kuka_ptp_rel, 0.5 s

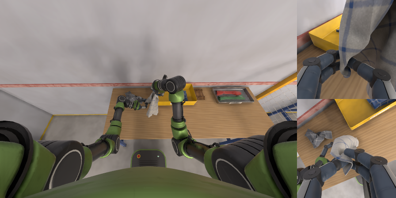R joints -16 10 132 26 -97 138, 509 -62 410, 31 1 -95, -39 -91 -14, 0, tips 0 -2 141, 12 4 144, -12 4 144. L joints 0 10 72 68 -99 0, 558 12 183, 47 -79 -40, -87 -48 -7, 0, tips 0 4 141, 12 -7 144, -12 -7 143. Torso joints 837. Base. Head 0 58. Camera 103 0 978, 53 0 -85, 0 -100 0

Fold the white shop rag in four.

R: PTP_REL {A1 0.31, A2 0.15, A3 -1.22, A4 0.61, A5 -4.92, A6 -15.94}
L: PTP_REL {A1 1.48, A2 -3.68, A3 11.93, A4 -7.56, A5 0.37, A6 5.57}
